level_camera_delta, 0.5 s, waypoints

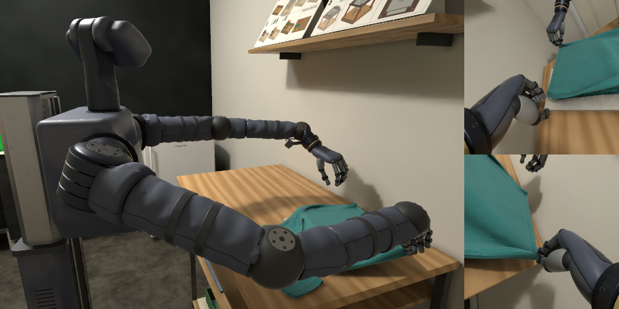R 444 429 666, 38 91 16, 35 -30 89, 0, tips 14 44 124, 21 54 127, 3 47 125, -12 47 121, -27 49 109. L 358 373 1006, 23 96 -12, -60 24 77, 23, tips 15 -28 124, 21 -66 126, 4 -66 126, -13 -66 122, -28 -68 109. Base. Camera 1300, 0 26 97, 100 1 0

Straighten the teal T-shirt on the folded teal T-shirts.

R500500500t506538478i498474488m503489494r500500500l500501500 L527512469517486497499t500500500m500500500r500499500l500500500 B500500500
